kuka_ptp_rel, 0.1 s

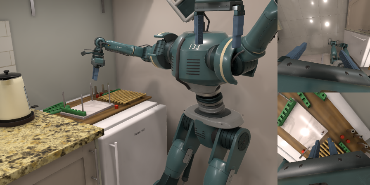R joints 117 118 -98 99 -98 95 -6, 247 -634 164, 21 -5 -98, -22 -98 0, 27. L joints -8 139 20 77 137 -105 6, 389 412 454, 0 0 -100, 0 -100 0, 110. Torso joints 414. Base. Camera 961 920 535, -53 -81 -27, -83 56 -4

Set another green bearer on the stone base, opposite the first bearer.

R: PTP_REL {A1 0.82, A2 1.72, A3 0.63, A4 -2.19, A5 0.49, A6 0.41, A7 -7.63}
L: PTP_REL {A1 -0.05, A2 0.13, A3 0.07, A4 -0.26, A5 0.07, A6 -0.17, A7 -0.08}
SET_torso({t1 -1.3})
